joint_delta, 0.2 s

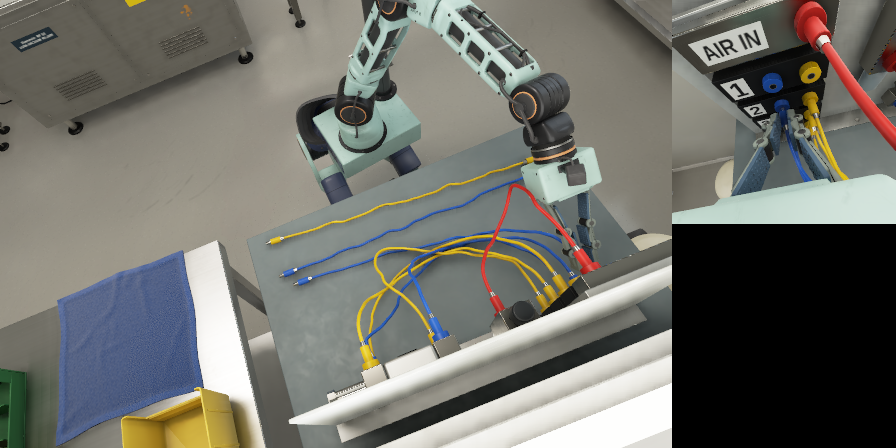R joints -54 21 -50 84 1 34 20, 701 111 202, 76 -10 -64, -13 -99 0, 13. Torso joints 89. Camera 803 -270 934, -47 5 -88, 45 87 -19

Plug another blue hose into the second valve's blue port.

R521514511488513488491487
